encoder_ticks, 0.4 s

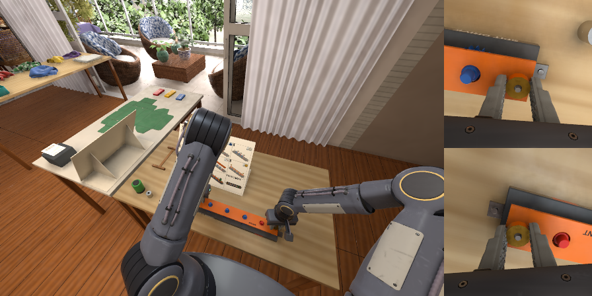R joints 5 55 22 116 -71 40 -124, 384 -95 844, 0 0 -100, -35 94 0, 25. L joints -24 55 -50 118 51 24 129, 385 269 844, 0 0 -100, -9 100 0, 27. Torso joints 581. Base. Camera 50 28 1597, 66 25 -71, 35 -94 0
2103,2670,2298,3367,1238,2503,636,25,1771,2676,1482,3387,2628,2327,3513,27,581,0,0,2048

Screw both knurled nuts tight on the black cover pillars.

2030,2650,2207,3368,1309,2436,1175,0,1848,2617,1589,3389,2415,2262,3111,0,581,0,0,2048
